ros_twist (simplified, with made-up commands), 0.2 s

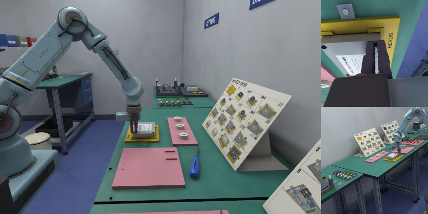R 292 -404 871, 0 1 -100, -16 99 1, 5. Base. Camera -508 -496 1219, 96 -3 -29, -3 -100 0

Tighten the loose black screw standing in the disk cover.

twist: {linear: {x: -0.005, y: -0.002, z: 0.000}, angular: {x: 0.04, y: 0.01, z: -2.16}}
gripper: {position: 0.000}
cmd_vel: {linear: {x: 0.000, y: 0.000}, angular: {z: 0.00}}
